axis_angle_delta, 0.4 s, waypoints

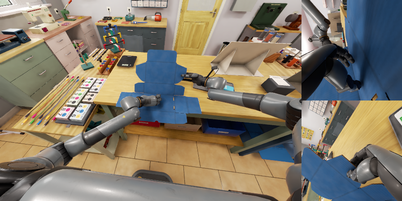R 734 -150 131, 12 99 -5, 88 -13 -46, 3, tips 17 43 123, 25 63 124, 6 61 125, -14 63 120. L 581 46 20, 80 -6 -60, -1 99 -11, 51, tips 17 -14 124, 27 -81 125, 6 -81 125, -16 -81 121. Base. Head 7 50. Camera 124 9 561, 64 7 -77, 11 -99 0

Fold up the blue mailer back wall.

right position: 0.3 -5.5 -0.8; rotation: -0.22 0.51 -0.83 5.8; gripper: 3.4; thumb: 0.0 -2.1 0.1; index: 0.2 1.6 0.1; middle: 0.0 1.4 0.0; ring: -0.1 1.4 0.1
left position: 0.0 0.3 -1.4; rotation: 0.10 0.98 0.16 2.3; gripper: 5.3; thumb: 0.8 0.5 0.0; index: 0.0 0.4 0.0; middle: 0.0 0.0 0.0; ring: 0.0 0.0 0.0
base: 0.0 0.0 0.0
